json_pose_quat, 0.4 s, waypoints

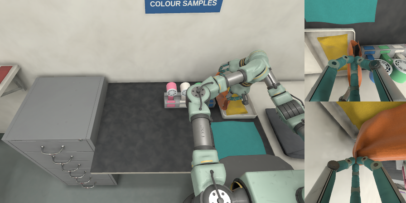R 764 -48 141, 51 38 -77, -50 86 10, 2, tips 0 -8 146, 8 6 148, -6 5 147. L 562 -33 142, 21 9 -97, -47 88 -2, 0, tips 0 5 147, 8 -7 147, -3 -5 145. Base. Camera -50 390 892, 63 -1 -78, -4 -100 -2
{"right": {"position": [0.764, -0.048, 0.141], "rotation": [0.312, -0.228, 0.913, 0.132], "gripper": 0.002, "thumb": [0.000, -0.008, 0.146], "index": [0.008, 0.006, 0.148], "middle": [-0.006, 0.005, 0.147]}, "left": {"position": [0.562, -0.033, 0.142], "rotation": [0.113, -0.243, 0.963, 0.021], "gripper": 0.000, "thumb": [0.000, 0.005, 0.147], "index": [0.008, -0.007, 0.147], "middle": [-0.003, -0.005, 0.145]}, "base": [0.000, 0.000, 0.000]}

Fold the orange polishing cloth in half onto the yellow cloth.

{"right": {"position": [0.762, -0.088, 0.091], "rotation": [0.312, -0.204, 0.920, 0.125], "gripper": 0.014, "thumb": [0.000, 0.010, 0.136], "index": [-0.015, -0.008, 0.130], "middle": [0.016, -0.009, 0.130]}, "left": {"position": [0.560, -0.073, 0.092], "rotation": [0.089, -0.243, 0.966, -0.020], "gripper": 0.014, "thumb": [0.000, -0.014, 0.136], "index": [-0.014, 0.008, 0.131], "middle": [0.015, 0.009, 0.131]}, "base": [0.000, 0.001, 0.000]}
